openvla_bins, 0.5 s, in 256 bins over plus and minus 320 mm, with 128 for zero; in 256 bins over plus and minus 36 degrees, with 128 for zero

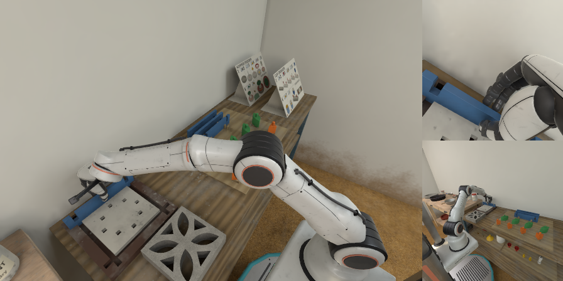R -429 207 788, -9 73 68, -80 -46 39, 25, tips 21 43 176, 34 89 178, 9 90 178, -14 58 87, -31 56 79. Base. Camera 736, 1 -78 -63

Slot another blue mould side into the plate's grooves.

137 104 120 128 128 128 47 128 128 128 128 128 128 128 128 128 128 128 129 128 128 129 128 128 128
